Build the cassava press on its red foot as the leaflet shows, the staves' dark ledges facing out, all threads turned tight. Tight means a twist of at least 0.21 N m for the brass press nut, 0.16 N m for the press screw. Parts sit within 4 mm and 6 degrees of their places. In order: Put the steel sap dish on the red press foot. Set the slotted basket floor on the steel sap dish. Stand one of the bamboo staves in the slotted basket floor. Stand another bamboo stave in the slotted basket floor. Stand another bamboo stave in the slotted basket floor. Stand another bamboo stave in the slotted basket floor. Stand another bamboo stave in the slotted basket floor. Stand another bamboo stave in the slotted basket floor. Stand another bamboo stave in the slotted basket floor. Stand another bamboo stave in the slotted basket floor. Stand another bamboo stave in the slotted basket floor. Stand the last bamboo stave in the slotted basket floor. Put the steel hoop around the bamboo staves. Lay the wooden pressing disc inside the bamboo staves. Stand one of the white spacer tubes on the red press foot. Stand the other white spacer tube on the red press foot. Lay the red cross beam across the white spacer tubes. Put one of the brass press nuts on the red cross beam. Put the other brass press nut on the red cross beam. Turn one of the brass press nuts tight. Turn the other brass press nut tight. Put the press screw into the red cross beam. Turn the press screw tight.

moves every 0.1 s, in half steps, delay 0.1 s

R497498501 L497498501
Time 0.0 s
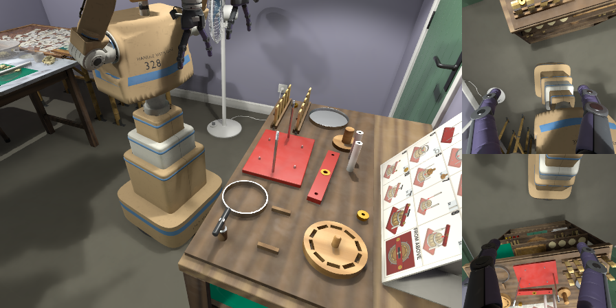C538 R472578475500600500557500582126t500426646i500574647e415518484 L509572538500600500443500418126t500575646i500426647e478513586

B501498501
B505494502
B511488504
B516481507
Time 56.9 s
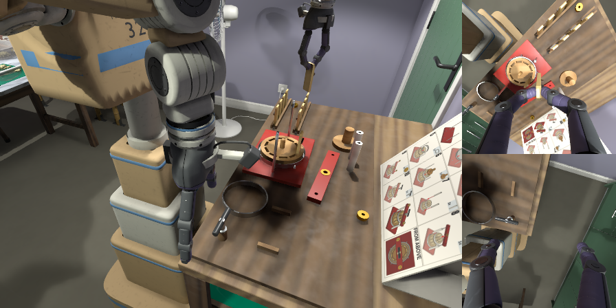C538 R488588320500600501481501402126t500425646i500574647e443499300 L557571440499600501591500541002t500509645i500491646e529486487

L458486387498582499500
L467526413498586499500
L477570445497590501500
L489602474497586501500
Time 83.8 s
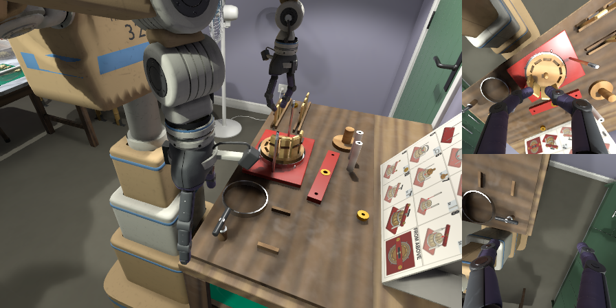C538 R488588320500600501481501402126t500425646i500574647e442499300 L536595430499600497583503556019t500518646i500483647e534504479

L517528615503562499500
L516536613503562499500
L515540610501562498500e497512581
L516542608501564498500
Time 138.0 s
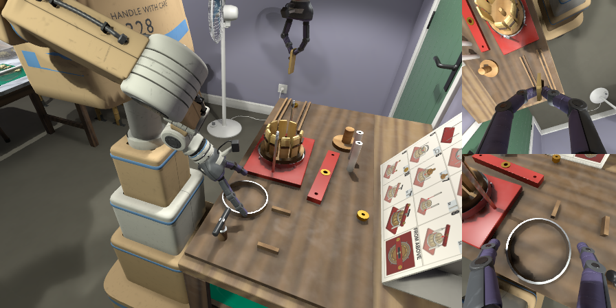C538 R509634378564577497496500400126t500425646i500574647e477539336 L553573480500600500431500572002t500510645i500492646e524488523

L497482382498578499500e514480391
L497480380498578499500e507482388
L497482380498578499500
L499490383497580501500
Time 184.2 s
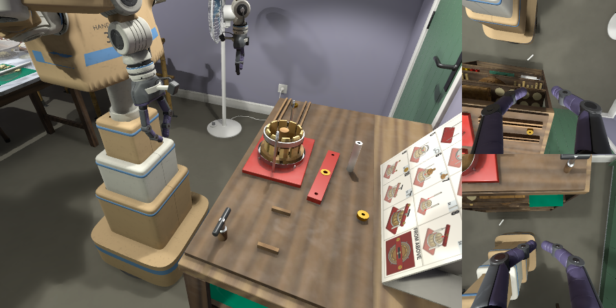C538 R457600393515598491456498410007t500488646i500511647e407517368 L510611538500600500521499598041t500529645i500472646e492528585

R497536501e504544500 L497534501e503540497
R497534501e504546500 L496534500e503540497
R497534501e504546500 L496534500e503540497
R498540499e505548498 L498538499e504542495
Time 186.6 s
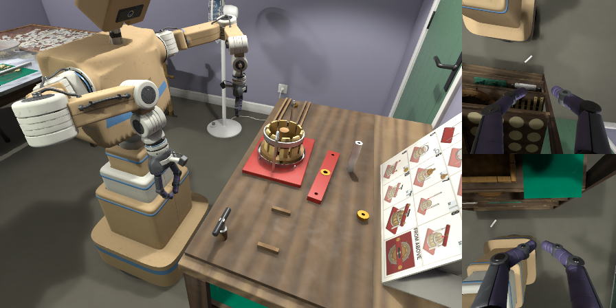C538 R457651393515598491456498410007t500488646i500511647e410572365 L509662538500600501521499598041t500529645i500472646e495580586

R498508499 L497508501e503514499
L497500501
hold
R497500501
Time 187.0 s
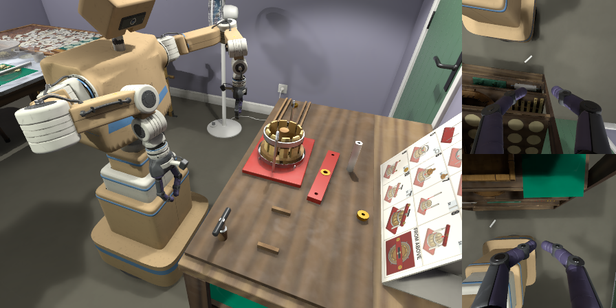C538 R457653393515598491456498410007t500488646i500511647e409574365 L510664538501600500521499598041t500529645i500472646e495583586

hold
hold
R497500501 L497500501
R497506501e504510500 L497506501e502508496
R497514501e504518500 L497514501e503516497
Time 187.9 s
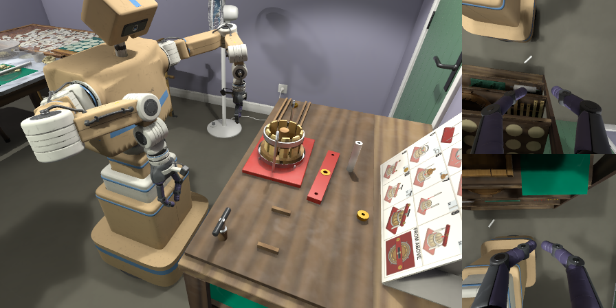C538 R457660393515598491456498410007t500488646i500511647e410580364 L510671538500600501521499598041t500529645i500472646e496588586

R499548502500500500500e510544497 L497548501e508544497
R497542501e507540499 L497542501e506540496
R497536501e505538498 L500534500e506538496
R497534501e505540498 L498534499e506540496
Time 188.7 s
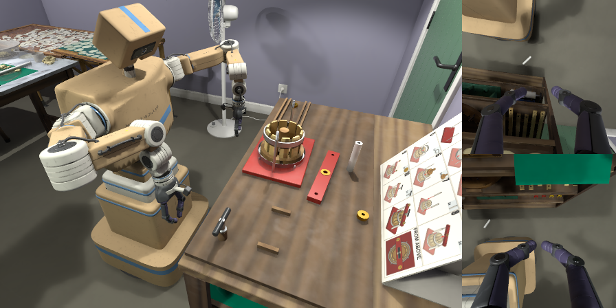C538 R457679393514599491456498410007t500488646i500511647e412598363 L509690538500600501521499598041t500529645i500472646e498606587

R499534502e508538497 L498534499e509538495
R499534502e507538499 L498532499500500500500e508536497
R497538501e508542497 L498536499e507542499
R498538499e508542497 L497540501e507542499
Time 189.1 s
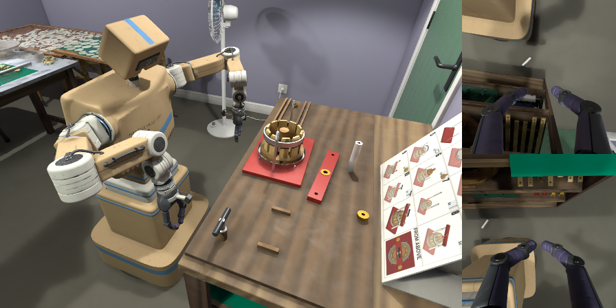C538 R457688393514599491456498410007t500488646i500511647e413606362 L509699538499600501521499598041t500529645i500472646e499615587

R498532499e507534499 L499532502e504534500
R497534501e507536499 L499532502e507536499
R497534501502500501500e507540499 L498534499e509538499
R498536499e506542496 L498536499e509540499
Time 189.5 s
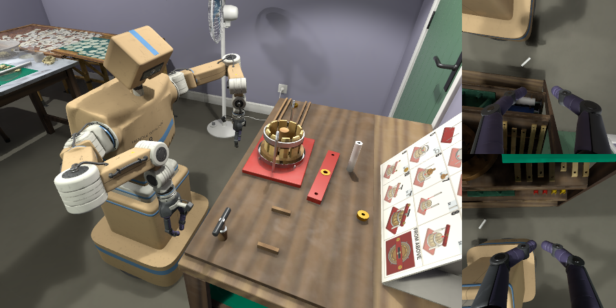C538 R457696393514599491456498410007t500488646i500511647e414614361 L509707538499600501521499598041t500529645i500472646e500623587

R500534500500500500500e510536497 L498534499e509538499
R499532502e510534497 L497532501e508536497
R497526501e507530499 L497526501e507530499
R497526501e505532498 L497526501e507530499
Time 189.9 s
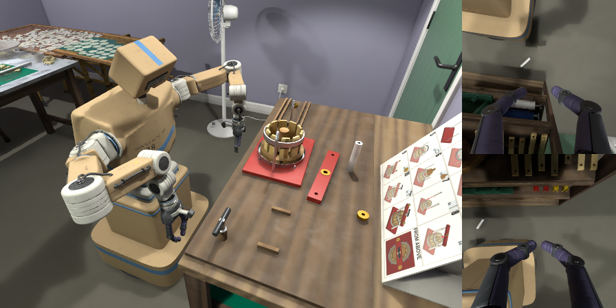C538 R457704393514599491456498410007t500488646i500511647e415622360 L509715538500600501521499598041t500529645i500472646e502631587

R498536499e508540497 L500536500e508538497
R498534499e508538497 L500534500e508538497
R497530501e508532497 L498528499e507532499
R499526502e507530499 L497526501e507530499
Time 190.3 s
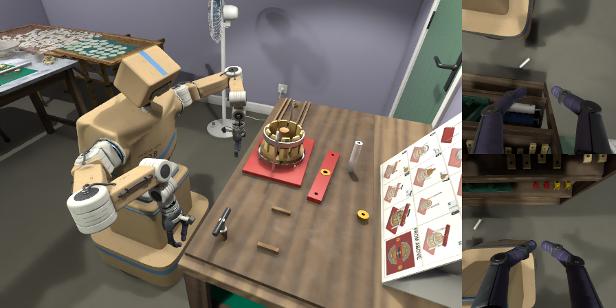C538 R457711393514599491456498410007t500488646i500511647e416629359 L510722538500600501521499598041t500529645i500472646e503639587

R500534500e510538497 L497534501e509538499
R498534499e508538497 L498534499e510538497
R497532501e508536497 L500532500e508536497
R497532501e510536497 L498532499e509536499
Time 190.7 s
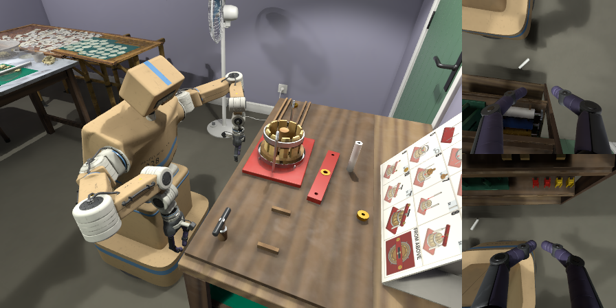C538 R457719393514599491456498410007t500488646i500511647e418637358 L509730538500600501521499598041t500529645i500472646e504646587

R500530500e510536497 L498530499e509534499
R499530502e508534497 L500528500e507534499
R497530501e508536497 L499530502e507538499
R498524499e506532496 L499526502e506534500
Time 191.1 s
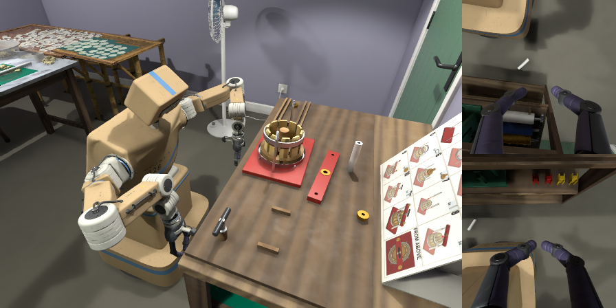C538 R457726393514599491456498410007t500488646i500511647e419644358 L509737538499600501521499598041t500529645i500472646e505654588

R500516500e505524498 L498516499499500497500e504526500
R497510501498500499500e504518500 L498510499e505516498
Re504506502 L500502500e506506496
hold
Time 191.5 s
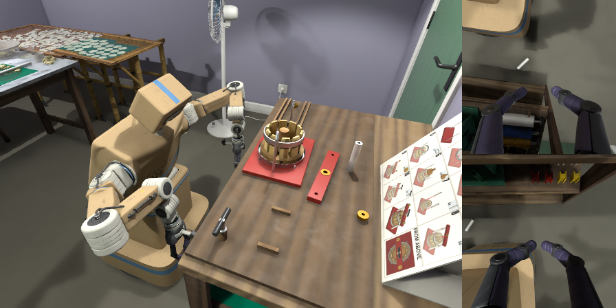C538 R457730393515598490456498410007t500488646i500511647e419649357 L510741538501600500521499598041t500529645i500472646e506659588

hold
hold
hold
R500498500 L497516497499504497500i500501500
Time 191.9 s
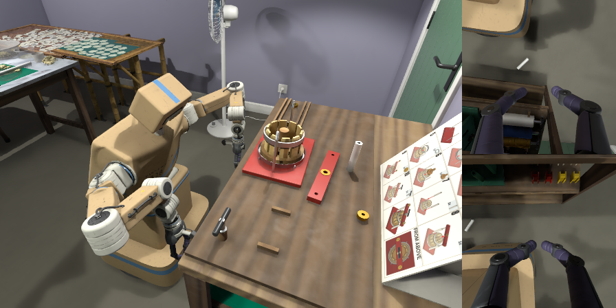C538 R457729393514598490456498410007t500488646i500511647e420649357 L510741538500600501521499598041t500529645i500472646e506659588

L495538491499510493500t500497500i500506499e512506486
L493564486496518488500t500501501i500501500e516510476
L492584484493522484500t500494499i500510498e517536475
L491596481492526482500t500500501i500498500
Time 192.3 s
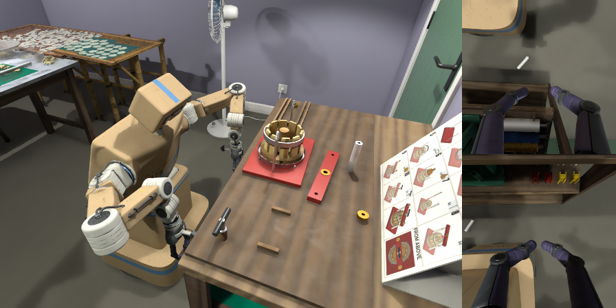C538 R457730393514598490456498410007t500488646i500511647e420649357 L509752536507600499530499595037t500528646i500474646e508661585

L491596481491526481500i500499500
L491598481490526483500t500502501i500496501
L491598481490526483500
L491600481488526482500
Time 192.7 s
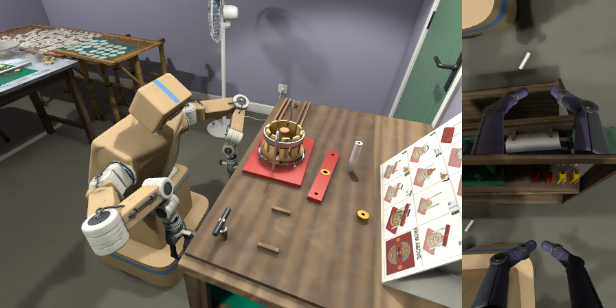C538 R457729393514598490456498410007t500488646i500511647e420649357 L508774531518598490549500587037t500527646i500474646e511676582

L491598481487526484500t500498499i500501500
L492596484487526484500t500499499i500501500e465572527
L493598484485526483500t500499500
L495596485485526485500e461576510
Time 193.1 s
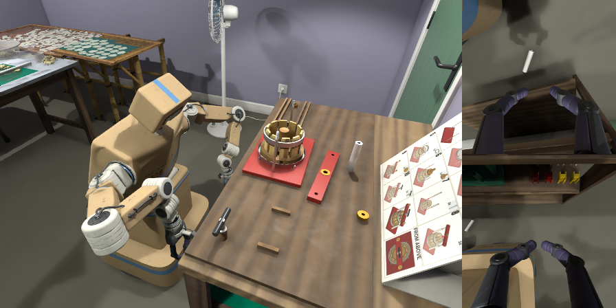C538 R457730393514598490456498410007t500488646i500511647e420649357 L506797526525594479565500576035t500526646i500475646e505694585

L495596485485526485500e460578497
L496596483483526484500t500499500e459580485
L496598483482526486500
L493598484482526486500
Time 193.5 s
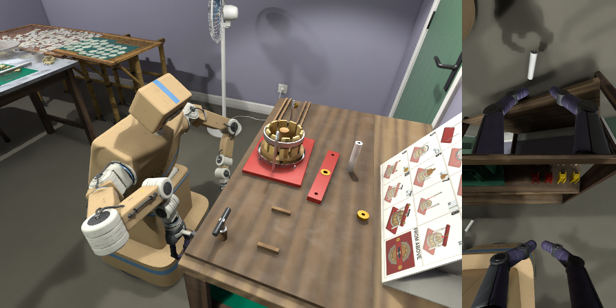C538 R457729393515598490456498410007t500488646i500511647e420649357 L505819522529589464578500562035t500526646i500475646e497711584

L493592484483526489500
L495572487487520490500
L497546490490512494500
L498522495494506498500
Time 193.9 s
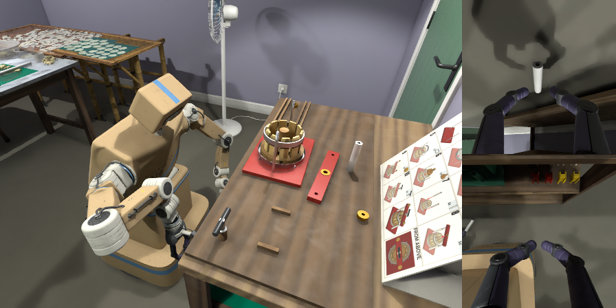C538 R457730393514598490456498410007t500488646i500511647e420649357 L504837518528582450587500549034t500525646i500475646e488726575

hold
hold
L499498502501500498500
hold
hold
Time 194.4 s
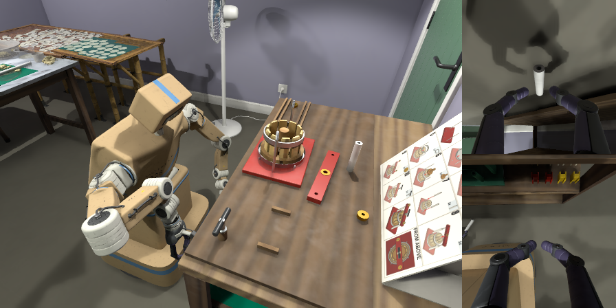C538 R457730393514598490456498410007t500488646i500511647e420649357 L504839518528581448588500547034t500525646i500475646e486729572

hold
hold
hold
L502498501
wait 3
L500522500500502500500
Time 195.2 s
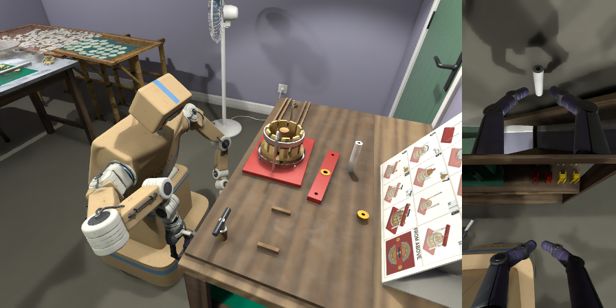C538 R457730393514598490456498410007t500488646i500511647e420649357 L504839518528581448588500547034t500525646i500475646e486729572

L500542500
L500536500
L499520502t500494500i500505500
L499508502t500488500i500511500
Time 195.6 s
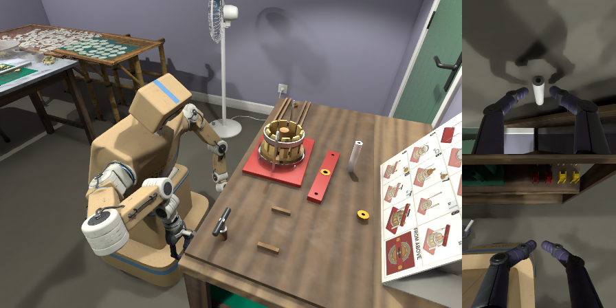C538 R457730393514598490456498410007t500488646i500511647e420649357 L504845518527581448589500546034t500525646i500475646e480734567

Lt500488500i500511500
Lt500495500i500507500
Lt500496500i500505500
Lt500492497i500511496
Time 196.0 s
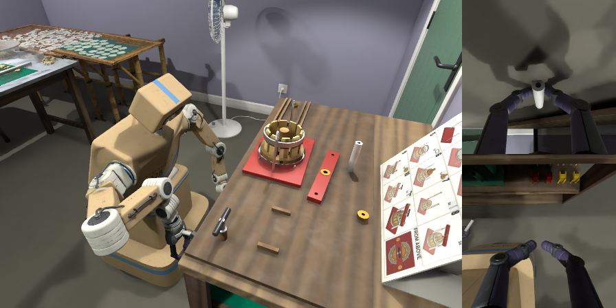C538 R457730393514598490456498410007t500488646i500511647e420649357 L504847518527581448589500546016t500516647i500484647e478736565

Lt500483493i500521490
Lt500477488i500529484
L498496499
L498490499t500477489i500529485
L503482499t500484493i500522490
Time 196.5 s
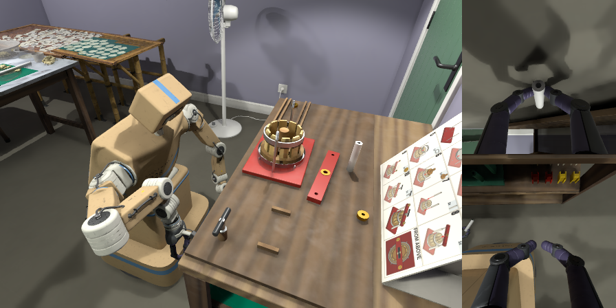C538 R457730393514598490456498410007t500488646i500511647e420649357 L504847518527581448589500546012t500514646i500486646e479736566

L502470501500498500500t500490496i500514495
L501456503503494503500
L503438503513478510500t500488496i500516494e558444537
L506422507522462515500i500516493e561434536
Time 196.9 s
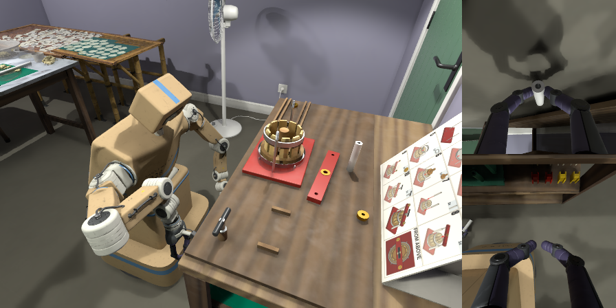C538 R457730393514598490456498410007t500488646i500511647e420649357 L504841518528582450588500548013t500514646i500485647e484730571

L505418509524456521500t500486494i500519491e551438529
L506420507523454523500t500484493i500522490
L508418508522452524500t500482492i500525488
L511416509522452526500t500481491i500528486
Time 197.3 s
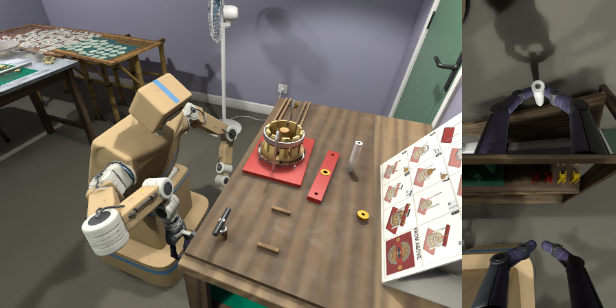C538 R457730393514598490456498410007t500488646i500511647e420649357 L505825521528592474568501573013t500514646i500485646e495717578

L513418510518454529500t500479489i500531483e536468476
L514420512518452531500i500530484e540466467
L512422513515452532500t500479490
L512420513512452533500
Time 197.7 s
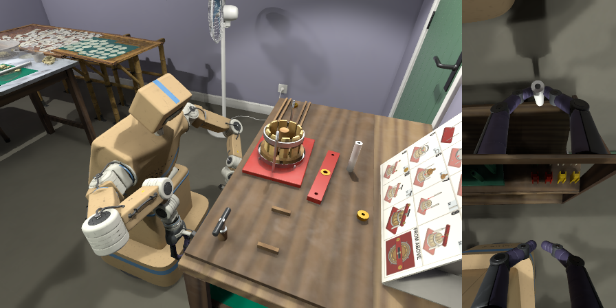C538 R457730393514598490456498410007t500488646i500511647e420649357 L507807523513599493538501592012t500513646i500485646e502709576

L512418513509450536500e532452481
L509422515507452535500e533438488
L509420515504450536500e529428499
L509420515500450537500e520430510
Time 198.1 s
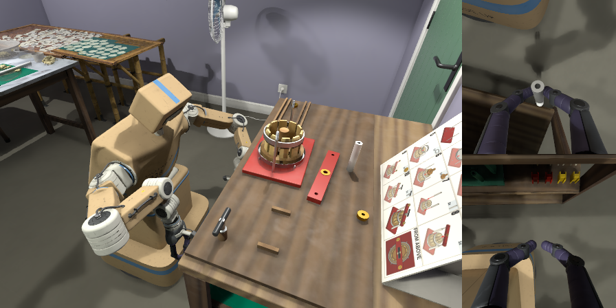C538 R457730393514598490456498410007t500488646i500511647e420649357 L509790526490600499503501600012t500513646i500485646e509698574

L511418515496450537500e511430520
L510420517492452536500i500531483e500442530
L508422516489452532500e491454537
L509420515486450533500e482464543
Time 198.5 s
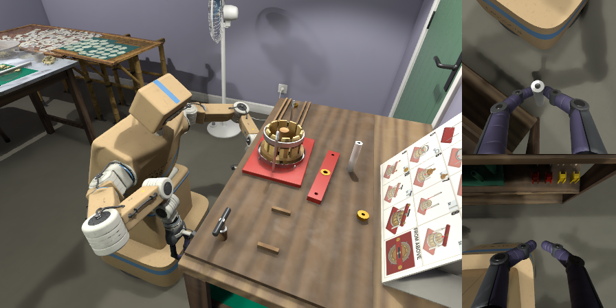C538 R457730393514598490456498410007t500488646i500511647e420649357 L511773530467594488467500595012t500513646i500485646e511684580

L509420515483452532500e477476547
L508422516480452528500
L506422518479452526500
L506420518475452524500
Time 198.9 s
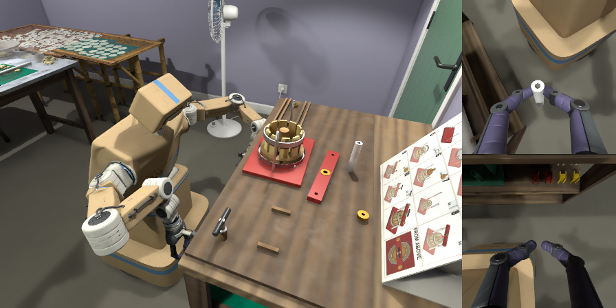C538 R457730393514598490456498410007t500488646i500511647e420649357 L512756533457582463436500577012t500513646i500485646e505677592

L507424516473454524500
L505426515473454519500
L504440512477464514500
L503458510483476510500
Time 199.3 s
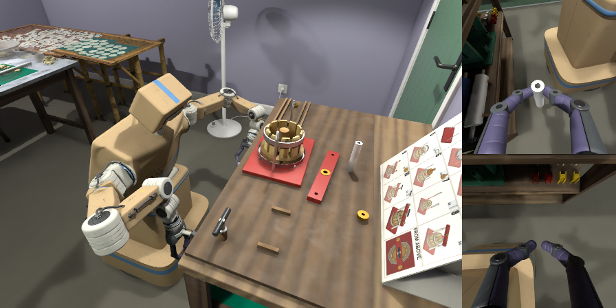C538 R457730393514598490456498410007t500488646i500511647e420649357 L514740535463566434413500549012t500513646i500485646e492676606

L500480504491488505500
Lt500485494i500524489
L498496499t500491497i500515494
hold
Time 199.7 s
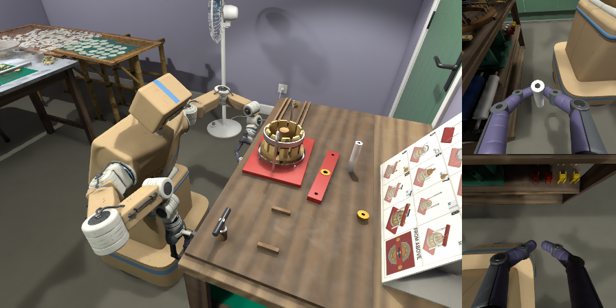C538 R457730393514598490456498410007t500488646i500511647e420649357 L514734537468559426408500539012t500514646i500485646e486675611

Lt500490496
hold
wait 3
R498496499501500498500 L499494497
R498488499e498496499 L499488497e501496498
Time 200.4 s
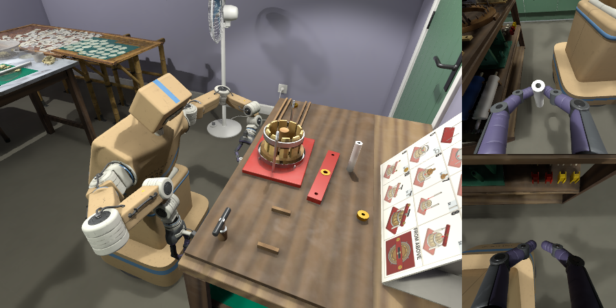C538 R457729393514598490456498410007t500488646i500511647e420649357 L514734536468559426408500539013t500515646i500485646e486675611

R498478499e499484502 L498478499t500490496i500514494e501488498
R497470501e498474504 L498468499499500497500e502480496
R497464501e498468504 L498462499e502472494
R498456499e496462505 L498456499e502466494
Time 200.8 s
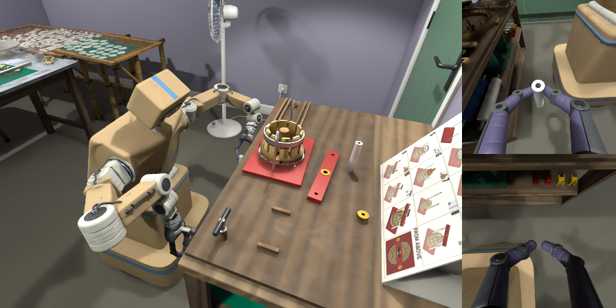C538 R457724393515598490456498410007t500488646i500511647e418645357 L514729536469559425408501539013t500515646i500485646e486672611

R498452499e493458506 L498450499e502466494
R498444499499500497500e491456505 L500442500e502466494
R498452499e496462505 L498452499e502468494
R499458502e496464505 L498456499e503466493
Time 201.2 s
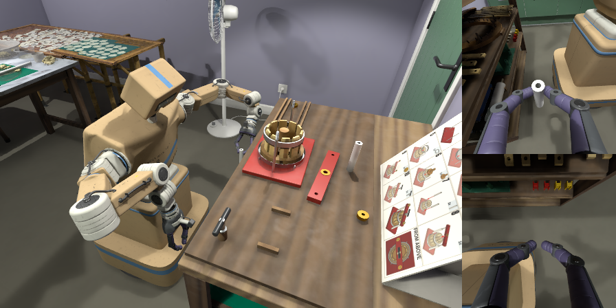C538 R457713393516598490456498410007t500488646i500511647e416636359 L515718536469559425408501539013t500515646i500485646e485664610

R499462502e498468504 L498462499e503470493
R498464499e497468503 L498462499e503472493
R498462499e497466503 L498462499e503470493
R497462501e498468504 L498462499e503470493
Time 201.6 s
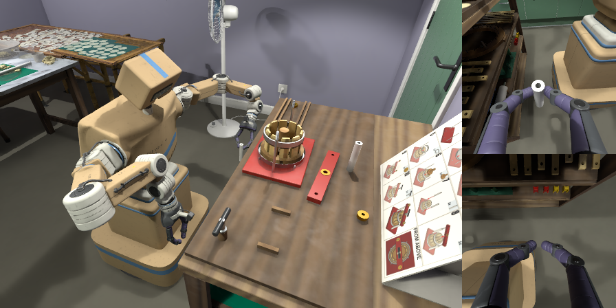C538 R457705393516598490456498410007t500488646i500511647e415627360 L515710536469559425408501539013t500515646i500485646e485657610

R498462499e498468504 L498460499e503470493
R498462499e496466505 L498458499e503470493
R498464499e497468503 L496462498e503472493
R498464499e498468504 L496464498e503470493
